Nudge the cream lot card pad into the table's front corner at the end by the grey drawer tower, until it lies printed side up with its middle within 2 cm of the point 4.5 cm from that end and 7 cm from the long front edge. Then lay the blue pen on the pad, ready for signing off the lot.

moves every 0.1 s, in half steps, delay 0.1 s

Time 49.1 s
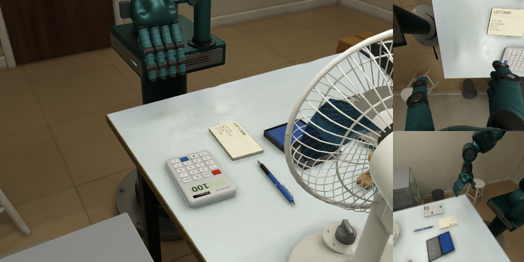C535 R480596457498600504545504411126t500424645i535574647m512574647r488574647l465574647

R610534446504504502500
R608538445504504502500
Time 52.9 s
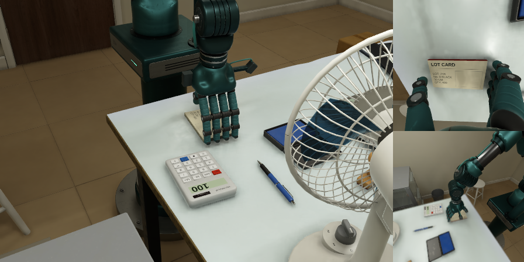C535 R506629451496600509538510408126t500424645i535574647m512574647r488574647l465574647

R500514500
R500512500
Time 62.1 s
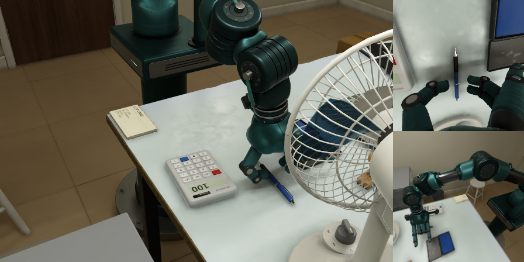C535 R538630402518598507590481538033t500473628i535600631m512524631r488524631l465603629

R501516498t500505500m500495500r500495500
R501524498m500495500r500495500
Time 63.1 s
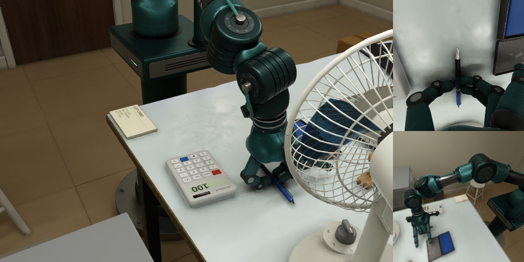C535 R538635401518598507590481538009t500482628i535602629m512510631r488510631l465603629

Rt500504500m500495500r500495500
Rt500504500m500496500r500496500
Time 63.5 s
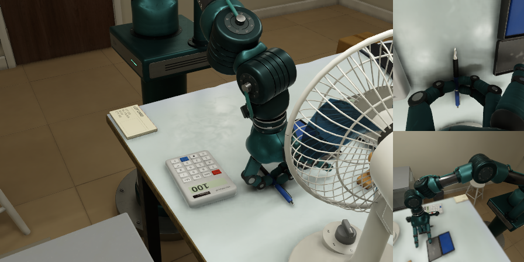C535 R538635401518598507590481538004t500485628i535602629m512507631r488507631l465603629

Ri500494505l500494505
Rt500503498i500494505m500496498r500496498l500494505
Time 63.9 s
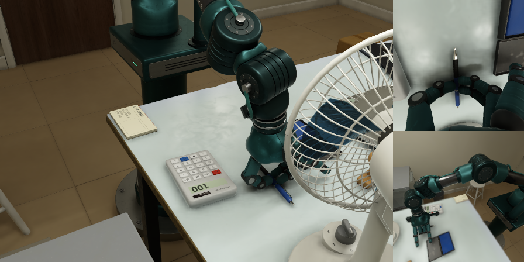C535 R538636401518598507590481538004t500485628i535597634m512507631r488507630l465596634

R499494502
R499482502i500498501m500497499
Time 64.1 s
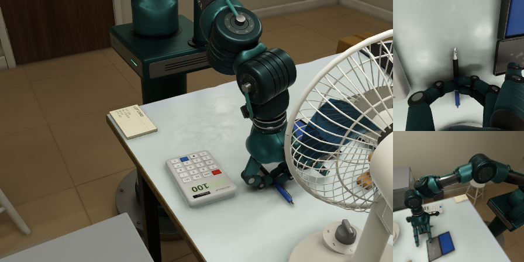C535 R538635401518598507590481538003t500485628i535594637m512506631r488506631l465593637

R500468500i500501499l500500499
R500460500t500504498i500501499l500501499
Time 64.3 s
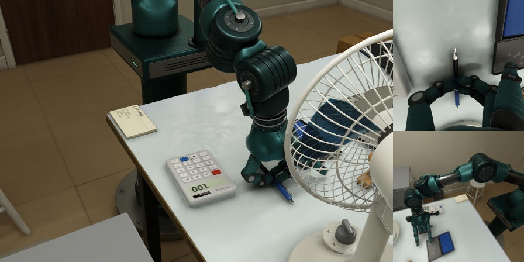C535 R538633401518598507590481538003t500485628i535591639m512506631r488506631l465592638

R501456498t500505497i500501499m500496498r500496498l500498501
R500466500t500506497m500495498r500495498l500493504
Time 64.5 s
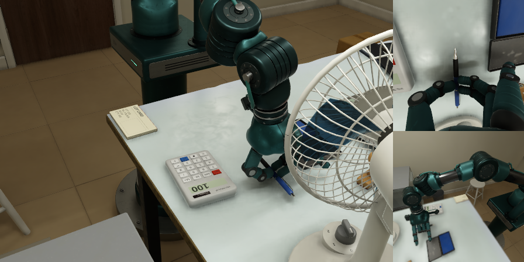C535 R538629401518598507590481538003t500485628i535590639m512506631r488506631l465593637

R500480500i500501500l500493504
Ri500501499l500493504
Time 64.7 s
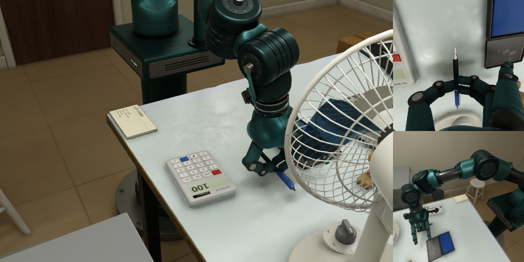C535 R538626401518598507590481538003t500485628i535589640m512506631r488506631l465587640

Rl500493504
Ri500498501l500493504
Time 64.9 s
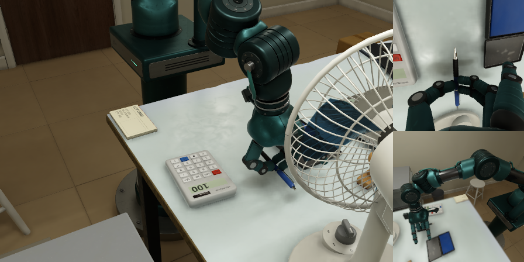C535 R538626401518598507590481538003t500485629i535589640m512506631r488506631l465584642

R497498501i500495503
R481490513
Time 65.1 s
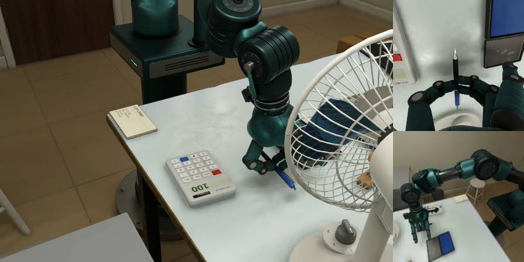C535 R538626401518598507590481538003t500485629i535588641m512506631r488506631l465580644

R461480526499502502500
R435472544499504502500
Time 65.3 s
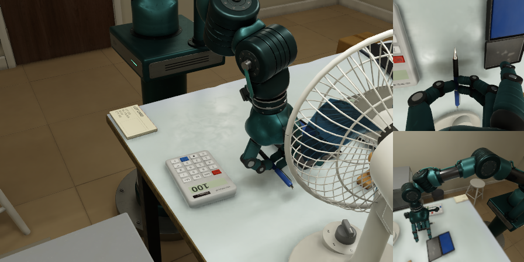C535 R535625403518598507591481538003t500485629i535585642m512506631r488506631l465579645

R416472560501504503500
R401478568500504504500i500498501l500499500
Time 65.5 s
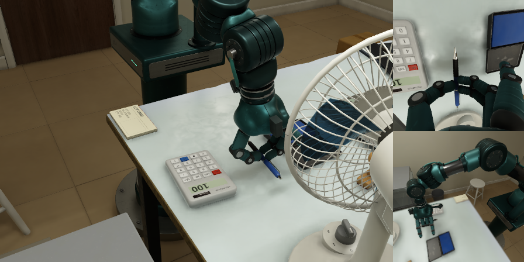C535 R527622409517598507591481537003t500485629i535584642m512506631r488506631l465579645

R400488570500504504500
R398496571498506504500
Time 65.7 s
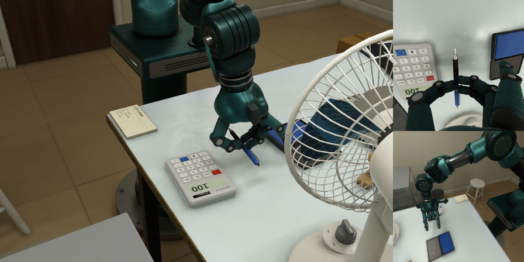C535 R518621415516598506592483535003t500485629i535583643m512506631r488506631l465578645

R399500569498506504500
R398500571500506504500
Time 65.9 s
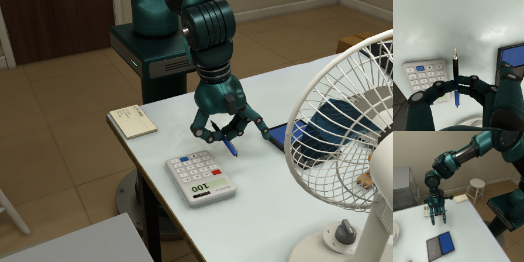C535 R508621422516599505593483534003t500485629i535583643m512506631r488506631l465578645

R400502570
R399502569501504503500
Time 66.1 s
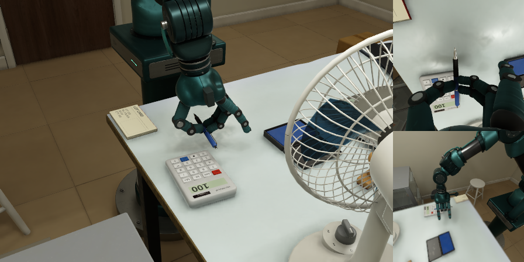C535 R499621428515599505593484532003t500485629i535583643m512506631r488506631l465578645

R399504569500504504500
R400502570500506504500
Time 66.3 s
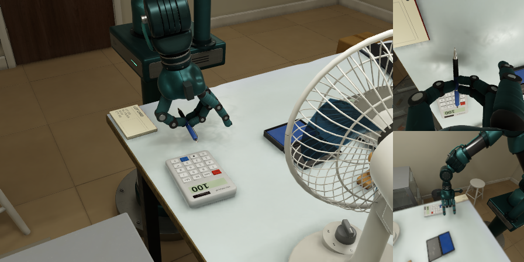C535 R489621435514599504594485531003t500485629i535583643m512506631r488506631l465578645

R400504570500506504500
R400506570
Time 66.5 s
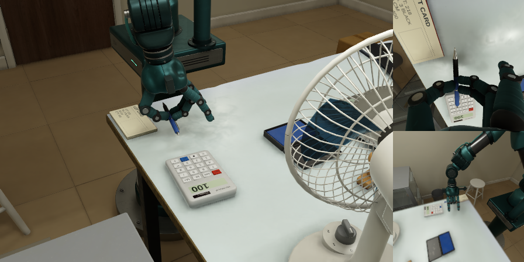C535 R480621441513599504595486529003t500485629i535583643m512506631r488506631l465578645

R401512568500504504500
R411526562
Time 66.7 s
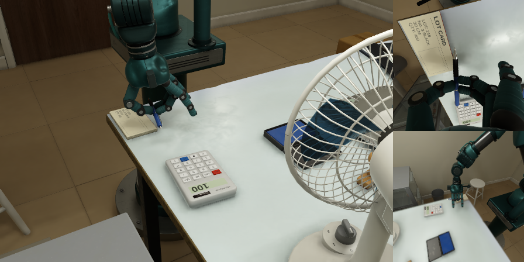C535 R471622448512599504595487528003t500485629i535583643m512506631r488506631l465578645

R428540550501504503500
R453550533
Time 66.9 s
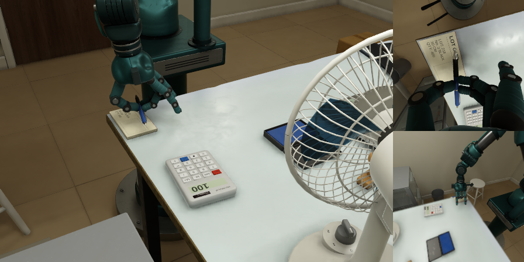C535 R463626453512599503595488527003t500485629i535583643m512506631r488506631l465578645

R474548517499502502500
R491534505
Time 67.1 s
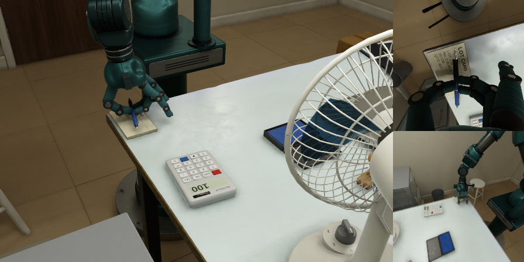C535 R460630455512599503596488526003t500485629i535583643m512506631r488506631l465578645

R497520501
R500508500
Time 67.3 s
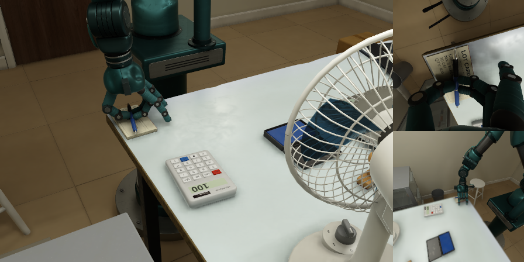C535 R460633455511599503596489526003t500485629i535583643m512506631r488506631l465578645

hold
hold
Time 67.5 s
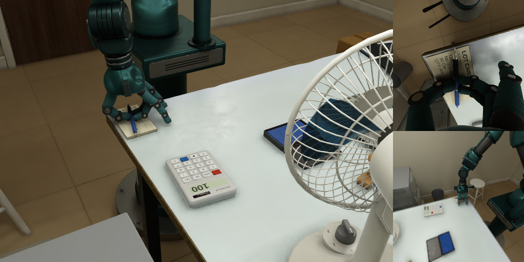C535 R460633455511599503596489526003t500485629i535583643m512506631r488506631l465578645

hold
Rt500505498i500499500m500496498r500497499
R500502500t500502499m500499499r500499499
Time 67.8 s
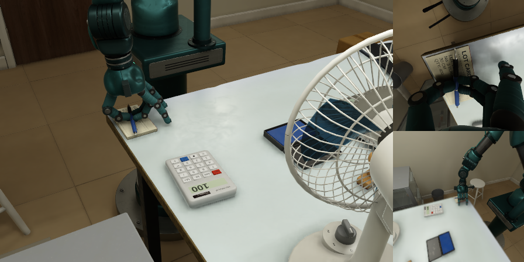C535 R460633455511599503596489526003t500485629i535582643m512506631r488506631l465578645

R500500500t500499500i500501500m500501500r500501500
Ri500501500
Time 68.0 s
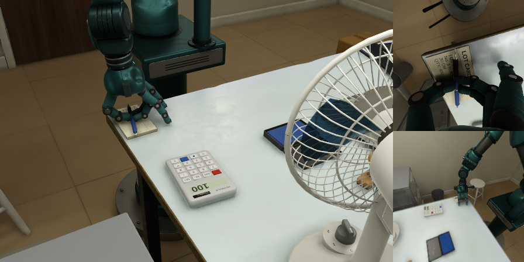C535 R460633455511599503596489526004t500485629i535582643m512507631r488507631l465578645

R500498500t500498500m500501500r500501500
R500494500t500498500m500501500r500501500
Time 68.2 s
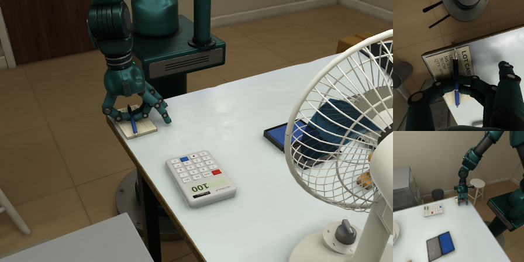C535 R460633455511599503596489526005t500484629i535583643m512507631r488507631l465578645

R500484500t500496500m500503500r500503500
R500472500t500494500i500506496m500508500r500508500l500508496
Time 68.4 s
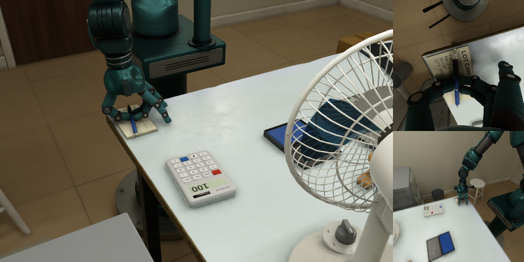C535 R460632455511599503596489526007t500483629i535583643m512508631r488508631l465578645

R500446500t500492500i500513491m500512500r500512500l500514492
R501422498t500490500i500514490m500513500r500513500l500514492
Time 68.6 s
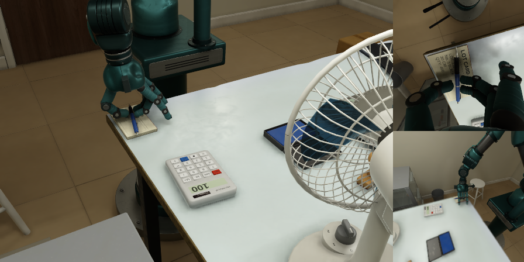C535 R460628455511599503596489526017t500479629i535588640m512514631r488514631l465585642

R499400488t500489500i500512491m500513500r500513500l500513491
R498394477t500488501i500509493m500512499r500512499l500511492
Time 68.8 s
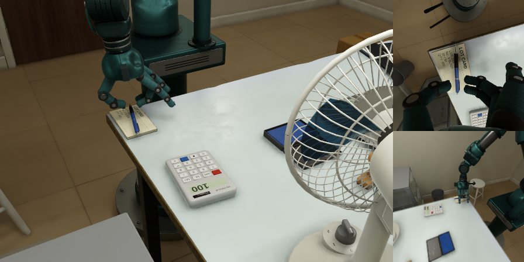C535 R460619455511599503596489526029t500474628i535596634m512522631r488522631l465593637

R497404465t500488504m500511500r500511500l500509493
R497424463t500492503
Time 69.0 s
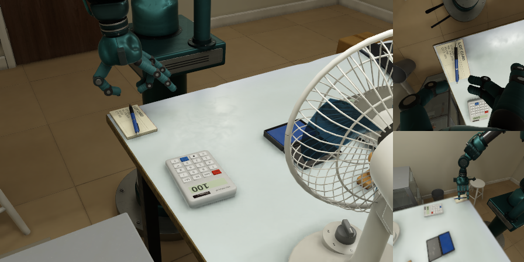C535 R460609452511599503596489526042t500468629i535601631m512529631r488529631l465599632

R499456473t500496501l500503497
R500482487t500500499i500501499
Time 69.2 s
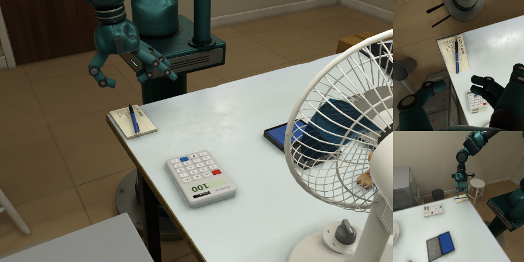C535 R460604449511599503596489526049t500465630i535602630m512532631r488532631l465601630

hold
hold
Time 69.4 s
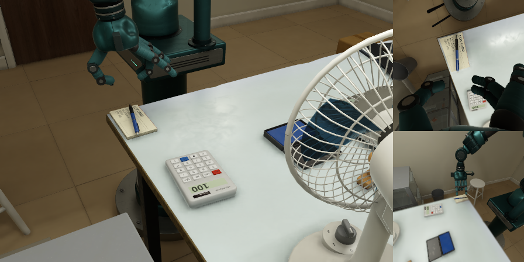C535 R460604448511599503596489526049t500465630i535602629m512532631r488532631l465602629

R500500500
hold
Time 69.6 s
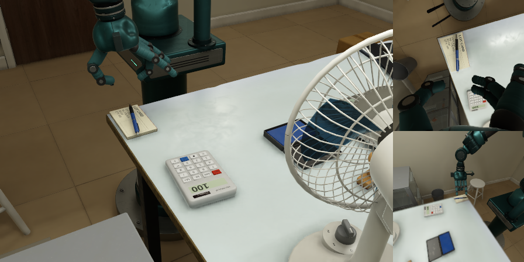C535 R460604448511599503596489526049t500465630i535602629m512532631r488532631l465602629

hold
hold
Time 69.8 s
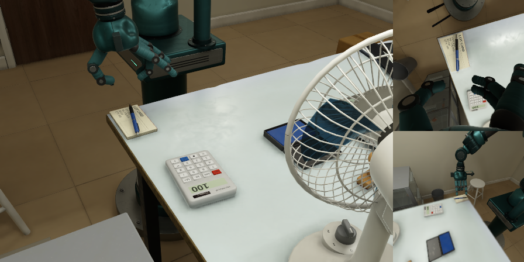C535 R460604448511599503596489526049t500465630i535602629m512532631r488532631l465602629

hold
hold
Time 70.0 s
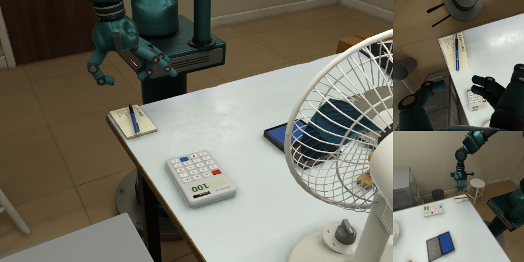C535 R460604448511599503596489526049t500465630i535602629m512532631r488532631l465602629

hold
hold
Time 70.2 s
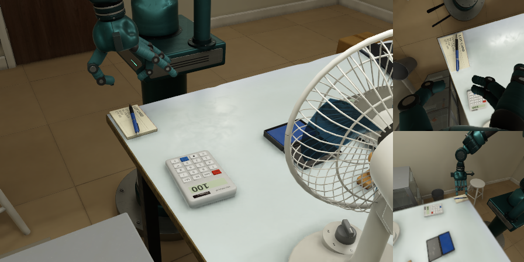C535 R460604448511599503596489526049t500465630i535602629m512532631r488532631l465602629

done
